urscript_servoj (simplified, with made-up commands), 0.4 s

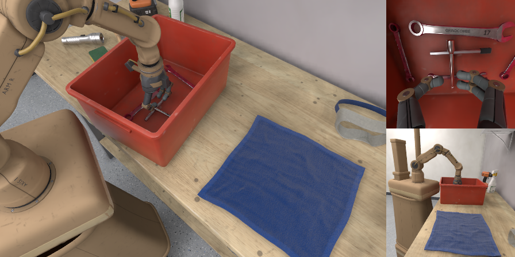R joints -19 47 88 -14 53 -25, 398 121 918, 0 0 -100, 86 50 0, 20, tips 0 -18 108, 10 16 108, -10 16 108. Torso joints 499. Camera 278 -329 1448, 25 50 -83, 88 -48 -2
servoj([-0.3381, 0.8203, 1.5319, -0.2400, 0.9201, -0.4351])
rq_move(208)
set_thumb([0.000, -0.018, 0.108])
set_index([0.010, 0.016, 0.108])
set_middle([-0.010, 0.016, 0.108])
set_torso([0.499])

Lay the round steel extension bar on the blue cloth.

servoj([-0.3395, 0.8574, 1.5209, -0.2309, 0.8886, -0.4257])
rq_move(209)
set_thumb([0.000, -0.018, 0.107])
set_index([0.010, 0.017, 0.109])
set_middle([-0.010, 0.017, 0.109])
